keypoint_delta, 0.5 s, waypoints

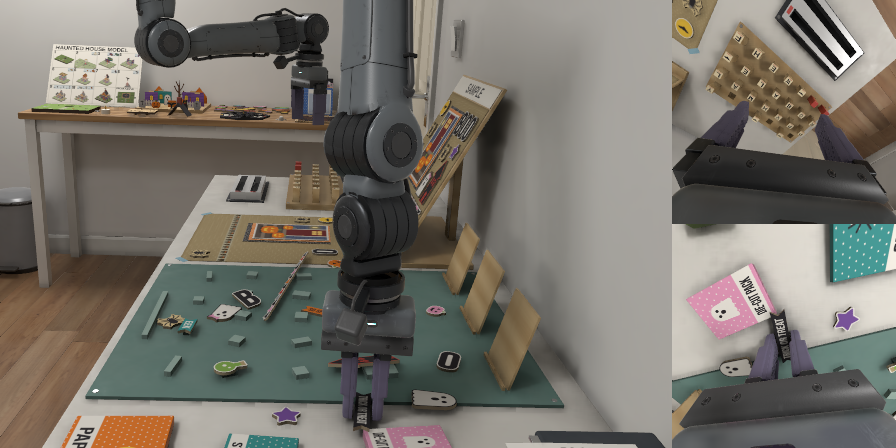R 47 398 648, 0 100 0, -100 0 7, 21. L -60 222 1648, 0 100 0, -53 0 85, 94. Base. Camera 1214, 1 29 96, 100 -4 0

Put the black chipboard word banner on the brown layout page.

R500488500489501501510501500 L500500500 B500500500
